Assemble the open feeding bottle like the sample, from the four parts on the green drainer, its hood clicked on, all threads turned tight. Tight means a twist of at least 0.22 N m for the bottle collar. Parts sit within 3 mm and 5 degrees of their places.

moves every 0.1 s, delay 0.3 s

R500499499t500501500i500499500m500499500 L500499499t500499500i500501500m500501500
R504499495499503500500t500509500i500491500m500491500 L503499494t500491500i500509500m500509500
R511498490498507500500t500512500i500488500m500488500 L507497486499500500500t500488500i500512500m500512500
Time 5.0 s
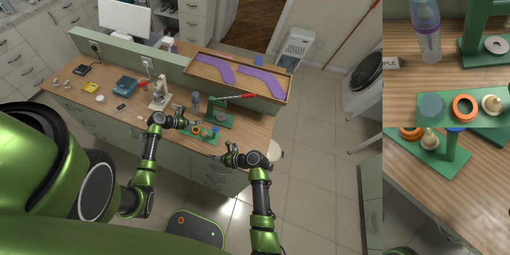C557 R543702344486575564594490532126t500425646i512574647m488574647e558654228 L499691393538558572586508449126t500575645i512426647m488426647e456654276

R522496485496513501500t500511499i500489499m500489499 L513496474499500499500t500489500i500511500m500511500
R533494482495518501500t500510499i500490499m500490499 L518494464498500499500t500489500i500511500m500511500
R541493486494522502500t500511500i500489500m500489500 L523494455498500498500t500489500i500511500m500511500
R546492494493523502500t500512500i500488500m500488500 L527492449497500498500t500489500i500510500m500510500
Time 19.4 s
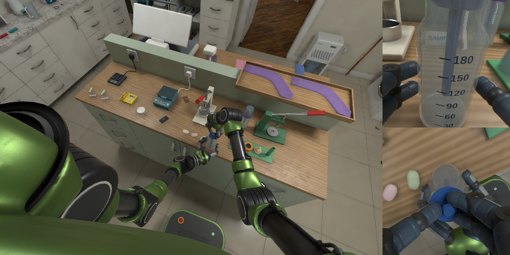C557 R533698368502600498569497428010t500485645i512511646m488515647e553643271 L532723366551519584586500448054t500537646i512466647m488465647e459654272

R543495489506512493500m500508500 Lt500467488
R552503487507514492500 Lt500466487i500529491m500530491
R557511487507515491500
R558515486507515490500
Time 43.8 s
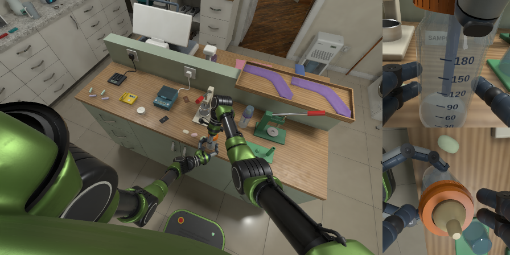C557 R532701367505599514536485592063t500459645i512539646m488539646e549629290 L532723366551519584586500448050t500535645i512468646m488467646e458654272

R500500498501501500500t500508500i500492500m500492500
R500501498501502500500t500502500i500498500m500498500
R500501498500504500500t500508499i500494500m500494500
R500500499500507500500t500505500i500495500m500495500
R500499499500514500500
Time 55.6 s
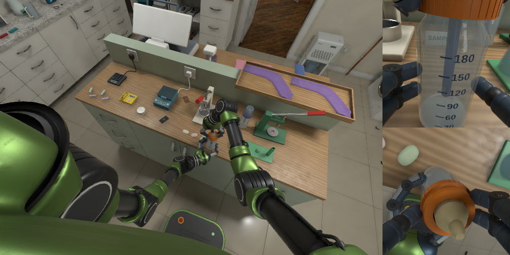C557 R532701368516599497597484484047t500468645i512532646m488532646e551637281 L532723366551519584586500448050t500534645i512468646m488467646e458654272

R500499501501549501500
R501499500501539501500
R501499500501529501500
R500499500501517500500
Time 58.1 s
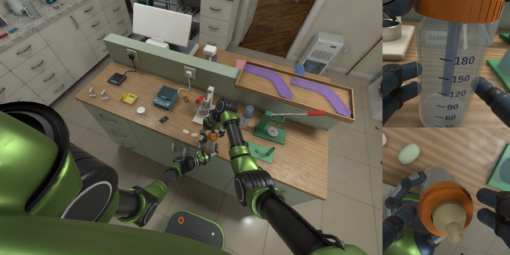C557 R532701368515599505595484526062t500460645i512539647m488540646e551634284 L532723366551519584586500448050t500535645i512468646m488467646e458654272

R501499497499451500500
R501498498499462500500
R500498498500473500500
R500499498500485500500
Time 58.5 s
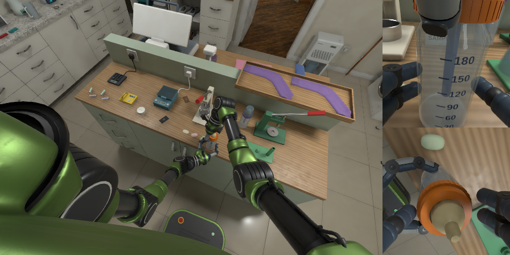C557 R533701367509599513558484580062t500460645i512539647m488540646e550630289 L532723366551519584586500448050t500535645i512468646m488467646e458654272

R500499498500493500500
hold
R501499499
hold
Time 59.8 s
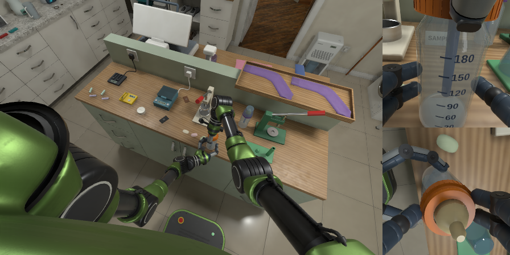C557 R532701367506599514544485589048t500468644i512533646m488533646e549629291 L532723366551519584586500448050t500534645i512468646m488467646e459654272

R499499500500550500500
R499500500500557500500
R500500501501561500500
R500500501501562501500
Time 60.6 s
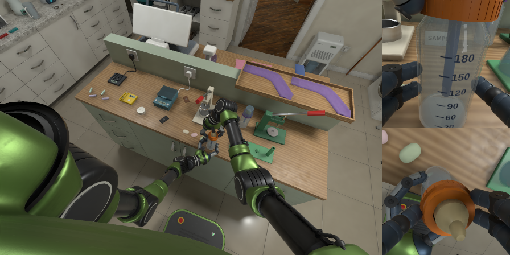C557 R532701368516599499599484493047t500468645i512532646m488532646e552636282 L532723366551519584586500448050t500535645i512468646m488467646e459654272

R500500500501556500500
R500499500501549500500
R501499500501539501500
R501499500501529501500
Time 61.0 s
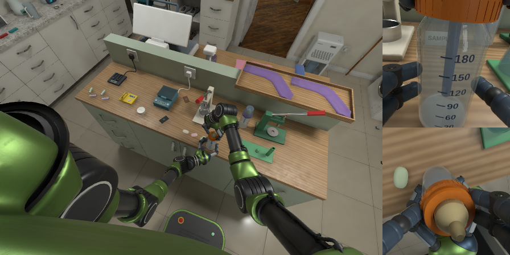C557 R533702369511599488569484430047t500468645i512532646m488533646e551639277 L532723366551519584586500448050t500534645i512468646m488467646e458654272

R500499500501517500500
R500499500501508500500
hold
hold
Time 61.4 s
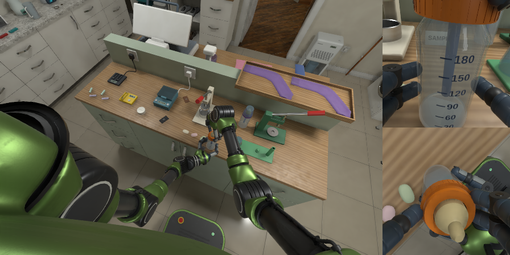C557 R533702369505599485537484409047t500468645i512532646m488533646e550640276 L532723366551519584586500448050t500534645i512468646m488467646e459654272

hold
R500499499501499500500t500509498i500493499m500492499
R500499499501497500500t500501500i500499500m500499500
R500499499501495500500t500498500i500501500m500501500
R500499499501492500500t500497500i500502500m500502500
R500499498500485500500t500496500i500503500m500503500
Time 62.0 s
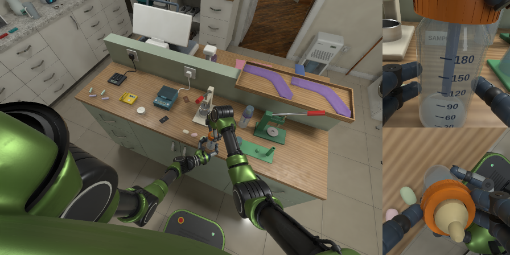C557 R533702369505599485535484408048t500468645i512533646m488533646e550640275 L532723366551519584586500448050t500534645i512468646m488467646e459654272

R499500498500476500500t500494500i500505500m500505500
R499500498500464500500i500505500m500505500
R499499497500454501500i500503500m500503500
R499499497500446501500m500501500
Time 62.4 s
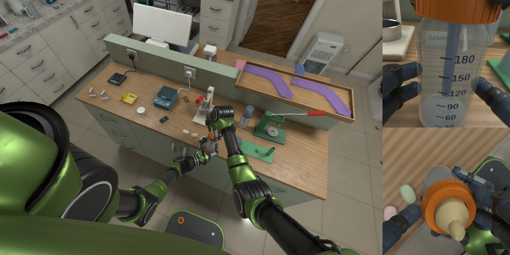C557 R533701369507599486546484413055t500464645i512536647m488537647e551640276 L532723366551519584586500448050t500535645i512468646m488467646e459654272

R499499497500440501500
R499499497501436500500
R499499497501435500500
R500499497500435500500
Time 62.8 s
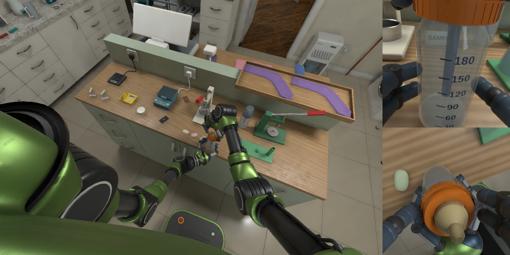C557 R532702368514599492585484450062t500460645i512539647m488540646e551638279 L532723366551519584586500448050t500535645i512468646m488467646e458654272

R500499497500435500500
R501499497499434500500
R501499497499435500500
R501498497499441500500
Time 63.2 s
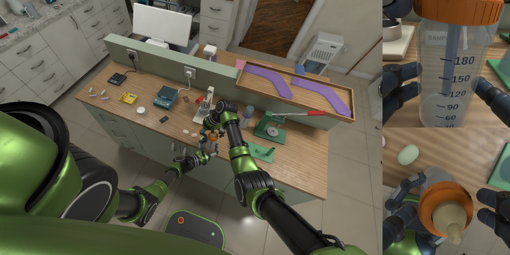C557 R532702368516599505596484524062t500460645i512539647m488540646e551634285 L532723366551519584586500448050t500535645i512468646m488467646e458654272

R501499497499449500500
R501499497499460500500
R501499498500471500500
R501499498500483500500
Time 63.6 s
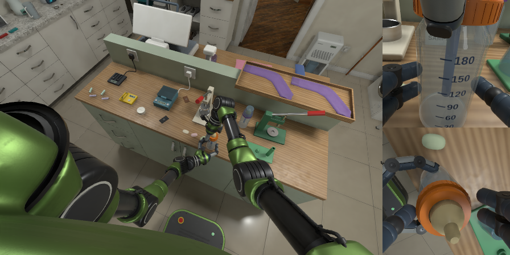C557 R533702367508599514553484583062t500460645i512539647m488540646e549629290 L532723366551519584586500448050t500535645i512468646m488467646e458654272

hold
hold
hold
hold
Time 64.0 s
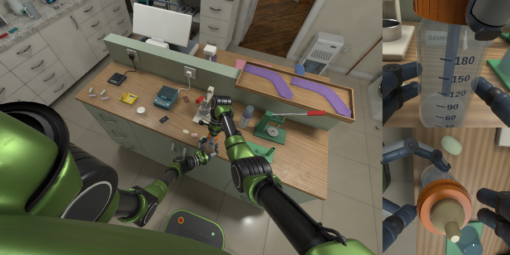C557 R533702367503599515523484596062t500460645i512539647m488540646e548628291 L532723366551519584586500448050t500535645i512468646m488467646e458654272

R500499499500501500500t500508500i500492500m500492500
R500499499500502500500t500502500i500498500m500498500
R500499499500504500500t500508499i500494499m500494499
R500499499500507500500t500513498i500491499m500491499
R500499499501514500500t500518496i500488498m500488498
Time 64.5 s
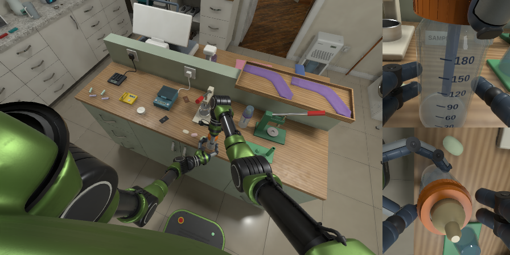C557 R533702367503599515523485596055t500464645i512535647m488536647e548628291 L532723366551519584586500448050t500534645i512468646m488467646e458654272

R500499499501522500500i500489498
R499499499500532500500t500519495i500485497m500486497
R499499500500541501500t500518496
R499499501500551501500
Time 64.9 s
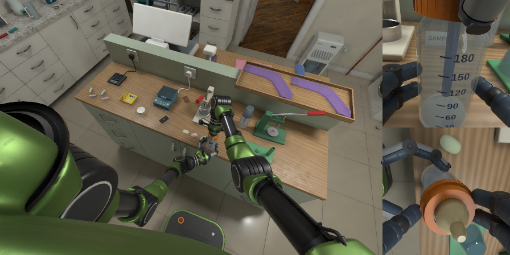C557 R533702367506599515537484592049t500467644i512533646m488533646e549628291 L532723366551519584586500448050t500534645i512468646m488467646e459654272

R499499501501558501500
R499500501500561500500
R499499500500563500500
R500500501500563500500
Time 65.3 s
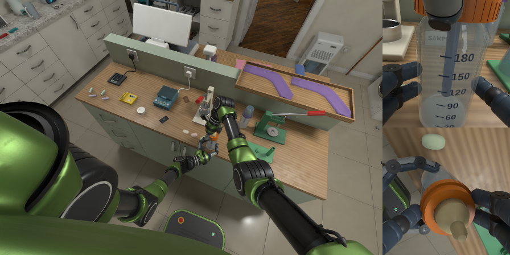C557 R532702368513599509580484558048t500467644i512533646m488533646e551631288 L532723366551519584586500448050t500534645i512468646m488467646e459654272

R500500501501562501500
R501499501501558501500
R501499500501552501500
R501499500501545500500
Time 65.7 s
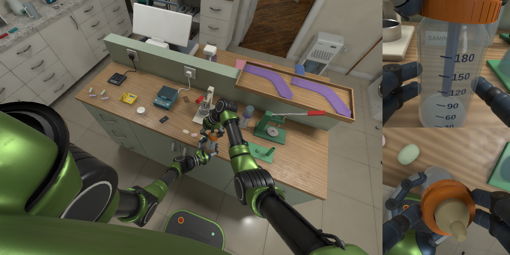C557 R532702368516599498598484487048t500467644i512533646m488533646e551636282 L532723366551519584586500448050t500535645i512468646m488467646e459654272

R500500500500539500500
R500499500501534500500
R500499500501529501500
R501499500501523500500
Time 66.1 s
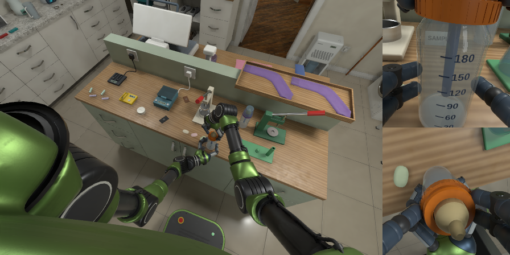C557 R533702369512599489575484436048t500468645i512532646m488533646e551639278 L532723366551519584586500448050t500534645i512468646m488467646e458654272

R501499500501518500500
R501499499500512500500
hold
hold
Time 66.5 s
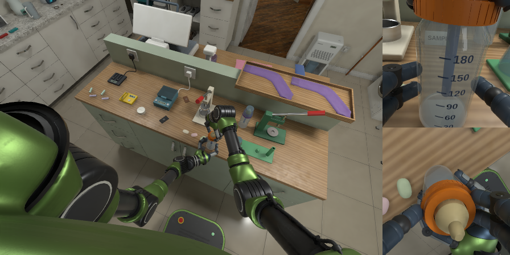C557 R533702369508599487553485417047t500468645i512532646m488533646e551640276 L532723366551519584585500448050t500534645i512467646m488467646e459654272

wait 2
R500500499501503500500
R500500499501505500500
R500500499500508500500
R500499499500510500500m500484497
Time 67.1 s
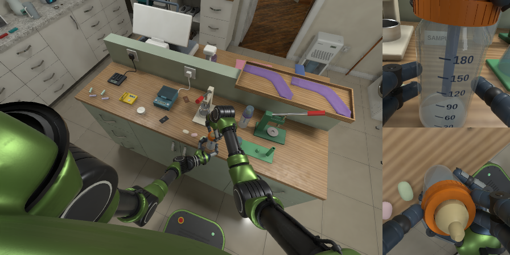C557 R533702369507599486549485414047t500469645i512532646m488534646e551640276 L532723366551519584585500448050t500534645i512467646m488467646e459654272

R501499499500510500500
R501499499500509500500
R500500499
hold
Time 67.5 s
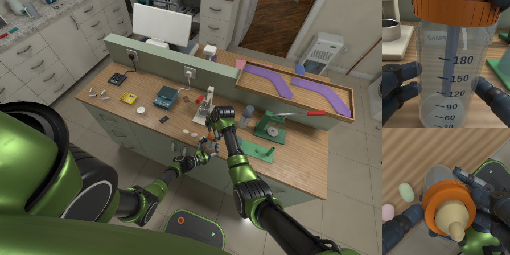C557 R533702369506599486542485410047t500469645i512532646m488534646e550640275 L532723366552519584585500448050t500534645i512467646m488467646e459654273

hold
hold
Rt500508499i500493499m500492499
R500499499t500501500i500499500m500500501
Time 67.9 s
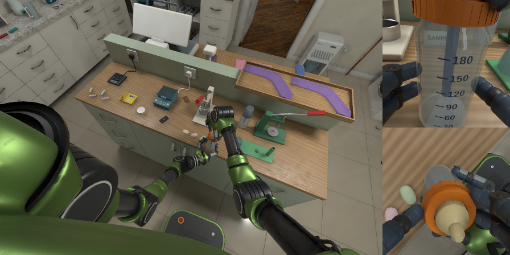C557 R533702369505599485537485408047t500469644i512532646m488534646e550640275 L532723366552519583585499447050t500534645i512467646m488467646e459654273

Rt500499500i500501500m500501500
Rt500497500i500503500m500502500
Rt500496500i500503500m500503499
Rt500492500i500507500m500506499
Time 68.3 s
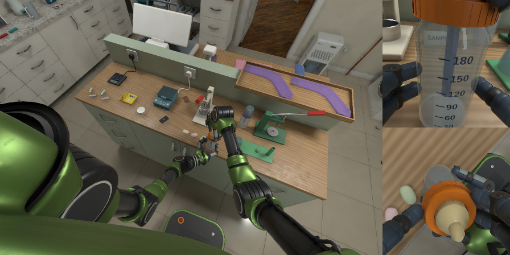C557 R533702369505599485537485408049t500468645i512533646m488536647e550640275 L532723366551519584585499448050t500534645i512467646m488467646e459654272

Ri500507500m500505500
Ri500505500m500502500
Rt500497500i500502500
Rt500498501
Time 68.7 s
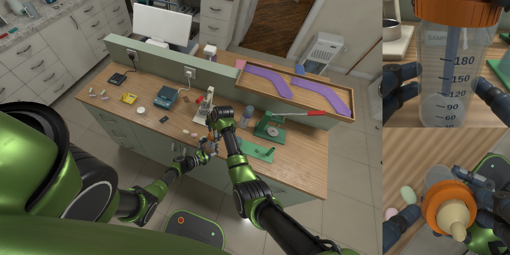C557 R533702369505599485536484408060t500462645i512538646m488540646e550640275 L532723366551519584586500448050t500534645i512468646m488467646e458654272

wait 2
R501494499
R501487499501499499500
R507484502503494496500
R518488507506487493500
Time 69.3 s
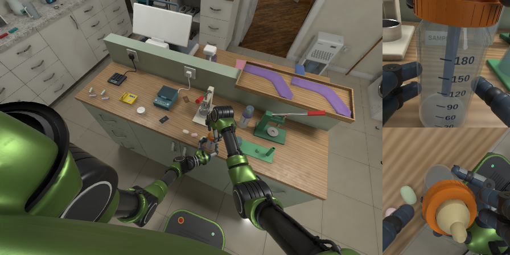C557 R533701369505599485536484408067t500458646i512541646m488541646e550640275 L532723366551519584586500448050t500534645i512468646m488467646e458654272

R529495511509480490500
R536504510512477489500
R540510506513475489500
R541514500514475489500
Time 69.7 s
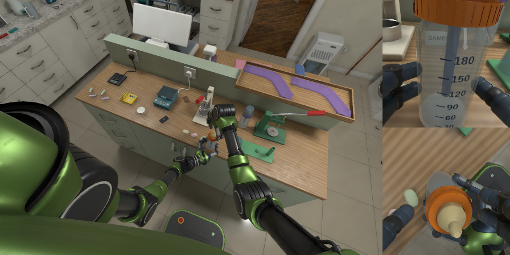C557 R538697371513599492546487412067t500458646i512541646m488541646e551641274 L532723366551519584586500448050t500534645i512468646m488467646e459654272

R541516494515475490500
R539518488516474491500
R537519484516474493500
R536520480516474494500
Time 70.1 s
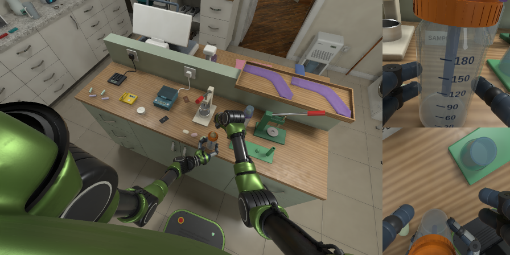C557 R552702373525596514569492428067t500458646i512541646m488541646e556645266 L532723366551519584586500448050t500534645i512468646m488467646e458654272

R532519479515476495500
R528518479515478496500
R522516483513481497500
R516515488511484498500
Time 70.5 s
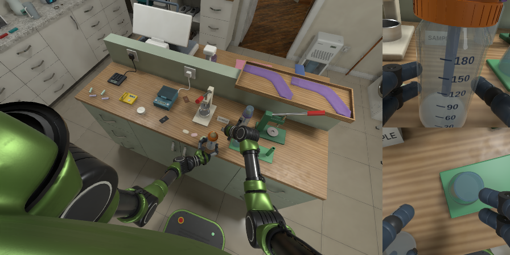C557 R564709368524589539588498452066t500458646i512541646m488541646e560651252 L532723366551519584586500448050t500534645i512468646m488467646e458654272

R510511493507489498500
R505507496504494499500
hold
R500500499
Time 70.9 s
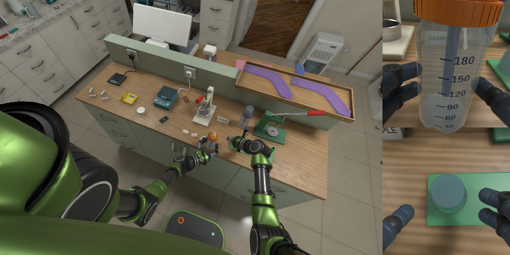C557 R570714364516582555595501470066t500458646i512541646m488541646e562652245 L532723366551519584586500448050t500534645i512468646m488467646e458654273

hold
hold
R499504502
R500509505499500499500
R500514508
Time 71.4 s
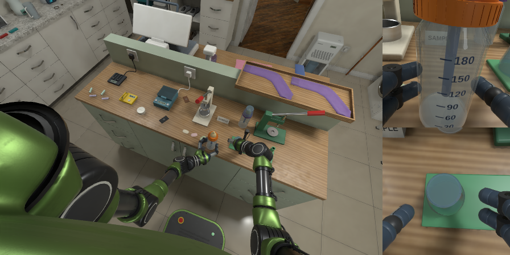C557 R571715364516581556596501472066t500458646i512541646m488541646e562652244 L532723366551519584586500448050t500534645i512468646m488467646e458654272

R502516510
R502516510
R503515509
R502511507
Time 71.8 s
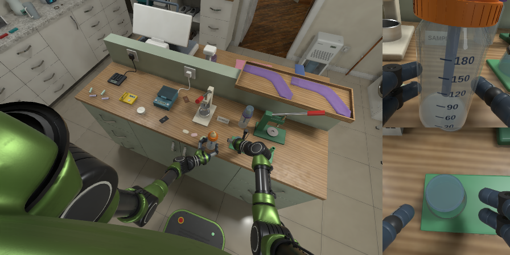C557 R571719366516582556596500472066t500458646i512541646m488541646e562652248 L532723366551519584586500448050t500534645i512468646m488467646e458654272

R502509505
hold
R500502501
hold
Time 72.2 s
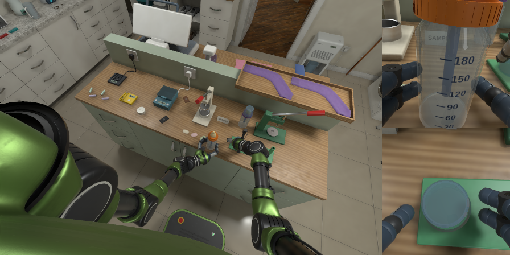C557 R572724369516582555596500472066t500458646i512541646m488541646e563650253 L532723366551519584586500448050t500534645i512468646m488467646e458654272

hold
hold
R500492499
R500485498
R500480496501497500500
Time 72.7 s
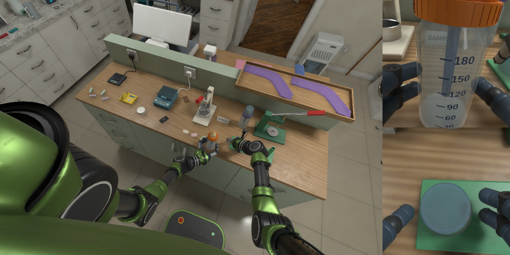C557 R572724370516582555596500472066t500458646i512541646m488541646e564650254 L532723366551519584586500448050t500534645i512468646m488467646e458654272

R500480493501493500500
R501484489501488500500
R501490486500484500500
R501496484500483500500
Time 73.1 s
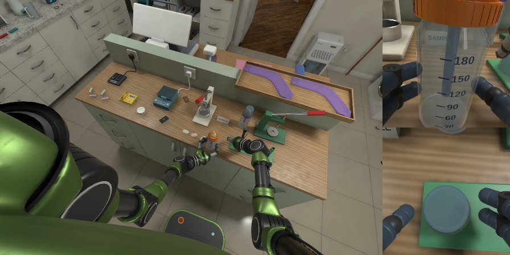C557 R572720369515581556597500474066t500458646i512541646m488541646e563651251 L532723366551519584586500448050t500534645i512468646m488467646e458654272

R501498486500485500500
R500500490500490500500
hold
hold
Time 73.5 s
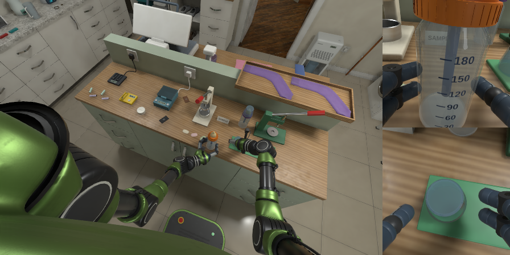C557 R572716365505581558600500492066t500458646i512541646m488541646e565651249 L532723366551519584586500448050t500534645i512468646m488467646e458654272

R500499499
hold
R500500500
R501503505
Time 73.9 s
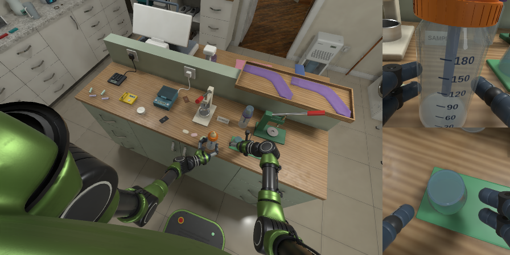C557 R572717363501581559600500498066t500458646i512541646m488541646e565651249 L532723366551519584586500448050t500534645i512468646m488467646e458654272

R501508510
R501513513
R500516513
R500516511500500501500
R499512508
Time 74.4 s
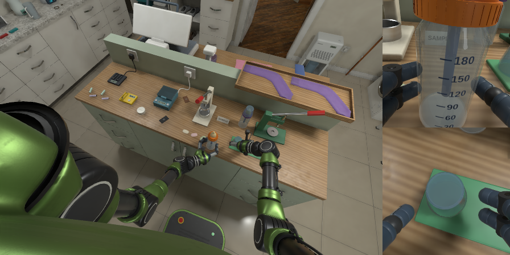C557 R572718365501581558600500498066t500458646i512541646m488541646e566650253 L532723366551519584586500448050t500534645i512468646m488467646e458654273

R500507504
hold
hold
hold
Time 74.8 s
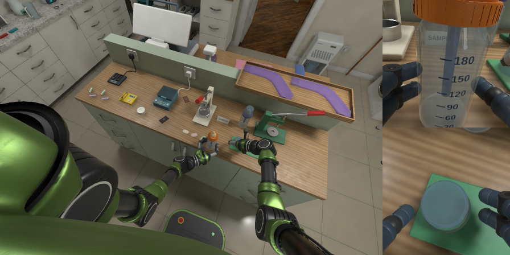C557 R572724369501581558600500498066t500458646i512541646m488541646e567648258 L532723366551519584586500448050t500534645i512468646m488467646e458654272

R499490499
R499482499
R499478493
R498480486500500499500
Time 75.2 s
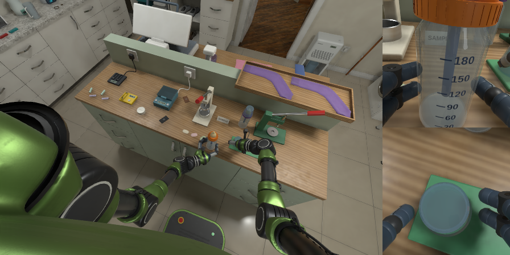C557 R573724370501581558600501498066t500458646i512541646m488541646e567648259 L532723366551519584586500448050t500534645i512468646m488467646e458654272

R498486481
R498493482
R499498487
hold
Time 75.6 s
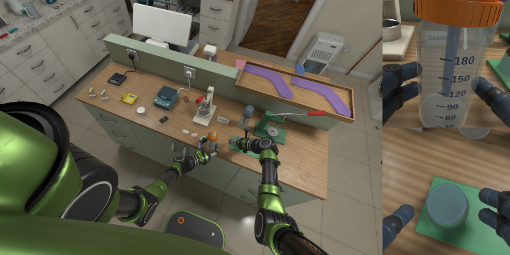C557 R572717366501581558600500498066t500458646i512541646m488541646e566650252 L532723366551519584586500448050t500534645i512468646m488467646e458654272

hold
hold
hold
R500503504
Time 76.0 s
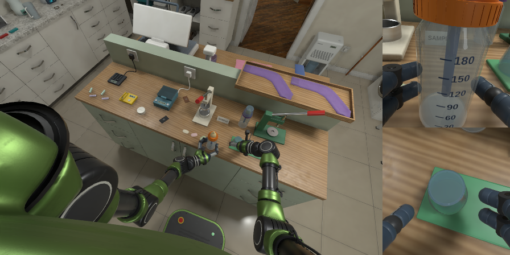C557 R572717363501581558600500498066t500458646i512541646m488541646e565651250 L532723366551519584586500448050t500534645i512468646m488467646e458654273

R501508509 Lt500466488i500528492
R501514514
R501517514
R500515512
